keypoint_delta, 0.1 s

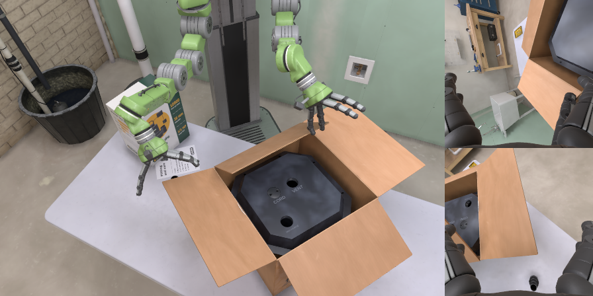R -250 893 599, 36 79 -50, -92 21 -33, 126, tips 18 -101 127, 18 102 129, -18 102 128, -18 -101 129. L 282 799 708, 54 60 -59, -42 80 43, 126, tips 19 97 130, 18 -101 129, -18 -101 129, -18 92 138. Camera 1387, -7 78 63, 100 9 0

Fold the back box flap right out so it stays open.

R501499501t500499499i500500499m500500500r500499499 L474482548503499500500498500t500506496i500499499m500499499r500519479
